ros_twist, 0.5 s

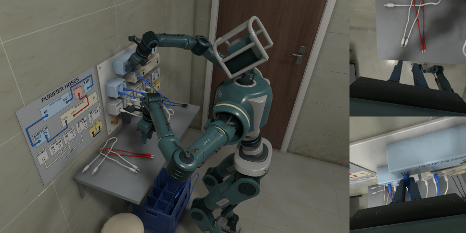R 590 55 1226, 59 -1 -80, -1 -100 1, 13. L 367 318 1048, 20 -3 -98, -15 -99 0, 28. Base. Camera -83 1097 1763, 32 -77 -56, -92 -39 1

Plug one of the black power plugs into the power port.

right_twist: {linear: {x: -0.017, y: 0.000, z: 0.022}, angular: {x: 0.00, y: 0.00, z: 0.00}}
right_gripper: {position: 0.028}
left_twist: {linear: {x: 0.000, y: 0.000, z: 0.000}, angular: {x: 0.00, y: 0.00, z: 0.00}}
left_gripper: {position: 0.028}
cmd_vel: {linear: {x: 0.000, y: 0.000}, angular: {z: 0.000}}
